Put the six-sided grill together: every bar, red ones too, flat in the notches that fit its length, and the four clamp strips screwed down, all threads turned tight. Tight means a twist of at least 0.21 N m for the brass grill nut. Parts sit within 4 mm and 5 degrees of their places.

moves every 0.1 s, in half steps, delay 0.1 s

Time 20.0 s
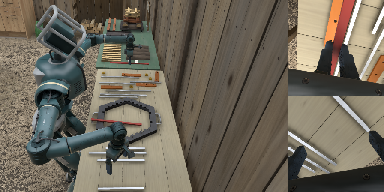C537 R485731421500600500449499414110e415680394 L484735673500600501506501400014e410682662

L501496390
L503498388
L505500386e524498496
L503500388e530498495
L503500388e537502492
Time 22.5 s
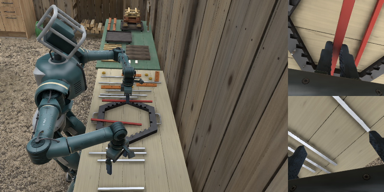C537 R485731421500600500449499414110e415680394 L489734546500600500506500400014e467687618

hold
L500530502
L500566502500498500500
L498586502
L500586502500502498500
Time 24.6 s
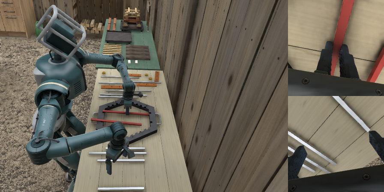C537 R485731421500600500449500414110e415680394 L489760546500600500506500400014e465699617

L504508499
hold
hold
hold
L504504501
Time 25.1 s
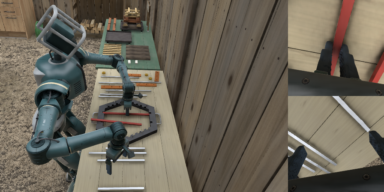C537 R485731421500600500449500414110e415680394 L489762546500600500506500400014e465700617

L504512501500500500510
L504510501500500502508
L502502500
hold
L498496500
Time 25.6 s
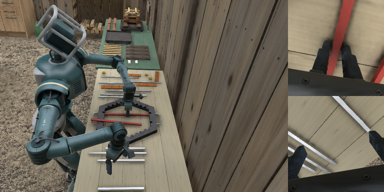C537 R485731421500600500449499414110e415680394 L490763546499600500506501400022e465700617

L498476500
L501450504
L505426515
L507414531
L512428559500500500500
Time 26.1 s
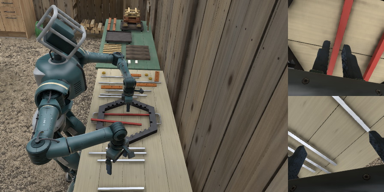C537 R485731421500600500449500414110e415680394 L490751548499600500506500400022e465696619

L518452582500500500514
L522476596e461478566
L525494599e456486562
L525508601e453494559
L525516599e452502553
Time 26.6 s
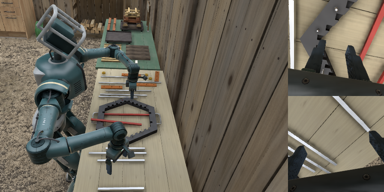C537 R485731421500600500449500414110e415679394 L496742572499600500506500400036e456689634

L524520593e457500544
L522520583500500498500
L517518566
L512514549
L506508525
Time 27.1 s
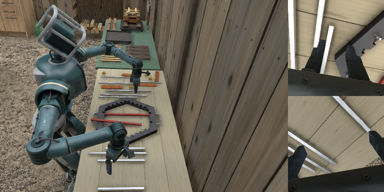C537 R485731421500600500449500414110e415680394 L501747595500600500506500400036e445689645

hold
L500500500
hold
L496500499500498500482
L477508498
L453516498
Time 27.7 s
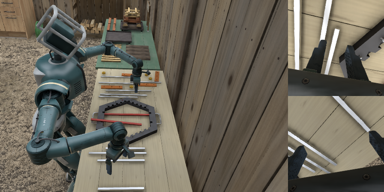C537 R485731421500600500449500414110e415680394 L501748597500600500507500400029e444689646

L433524497
L420528495
L416528494500502502500
L418528496
L422528497
